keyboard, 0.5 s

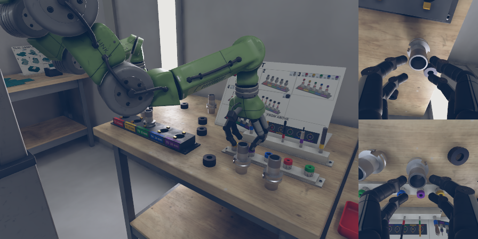R 183 329 618, 8 99 11, -78 0 63, 38, tips 18 -27 146, 18 27 147, -18 27 146, -18 -27 147. L -178 333 1096, 8 99 11, -83 0 56, 38, tips 18 27 147, 18 -27 146, -18 -27 146, -18 27 146. Base. Camera 425, -1 38 93, 100 4 0

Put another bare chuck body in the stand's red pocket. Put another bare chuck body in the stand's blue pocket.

R> f5 q1 x27 thumb 0 19 -6 index 0 -28 -11 middle 0 -26 -9 ring 0 27 -10 L> f2 x27 thumb 0 -19 -6 index 0 25 -9 middle 0 25 -9 ring 0 -25 -9
